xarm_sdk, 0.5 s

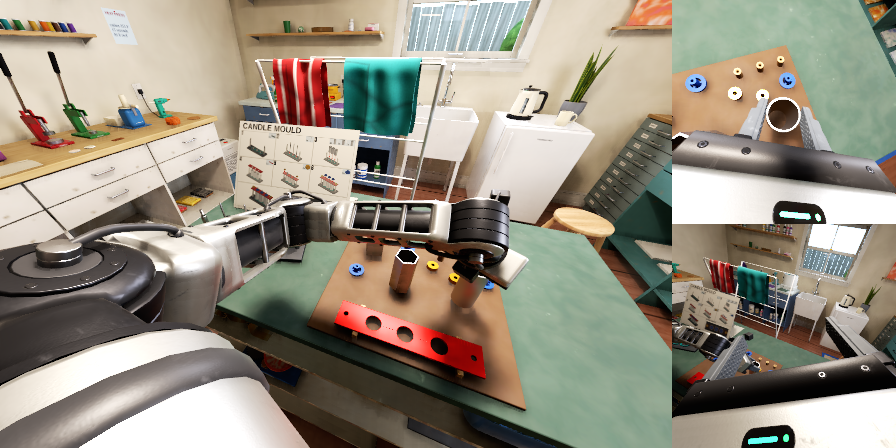R 394 -161 457, 74 66 -7, 63 -66 40, 110. L 511 43 125, 62 -13 -77, -20 -98 0, 45. Base. Head 41 38. Camera 106 57 460, 60 52 -61, 66 -75 0
right.set_servo_cartesian([394.2, -161.1, 457.3, 99.9, -65.8, 122.8])
right.set_gripper_position(850)
left.set_servo_cartesian([510.9, 43.0, 125.2, 179.8, -39.2, -11.5])
left.set_gripper_position(347)
base.move(0.0, 0.0, 0.0)
head.move(41.2, 37.6)

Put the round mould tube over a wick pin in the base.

right.set_servo_cartesian([393.8, -161.2, 457.4, 99.8, -65.8, 122.8])
left.set_servo_cartesian([487.7, 96.2, 216.2, 179.8, -39.2, -6.8])
left.set_gripper_position(267)
head.move(41.1, 37.6)
